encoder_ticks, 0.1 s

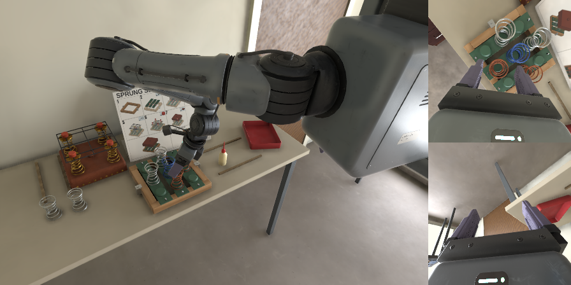R joints -41 9 -16 142 48 -77 -11, 251 -243 109, 35 0 -94, 33 94 12, 94. L joints 91 56 -128 129 -77 -42 44, 338 367 132, 24 36 -90, 84 -55 0, 69. Torso joints 637. Base. Camera -319 528 773, 71 -32 -62, -37 -93 5
1579,2145,1867,3666,2589,1176,1919,94,3084,2681,587,3512,1167,1568,2545,69,637,0,0,2048

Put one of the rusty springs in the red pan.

1579,2145,1867,3666,2589,1176,1919,94,3049,2674,582,3480,1207,1542,2513,69,637,0,0,2048
